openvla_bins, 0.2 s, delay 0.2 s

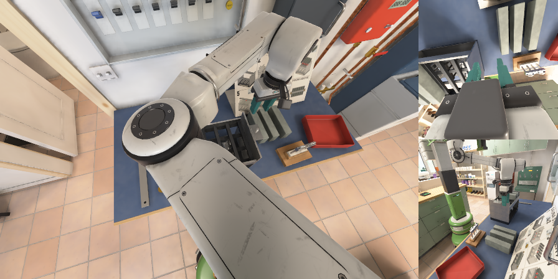R 182 -114 504, 0 40 92, 97 -23 11, 39. Camera 650, 0 -41 -91

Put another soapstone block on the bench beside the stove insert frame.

94 146 119 128 128 128 105
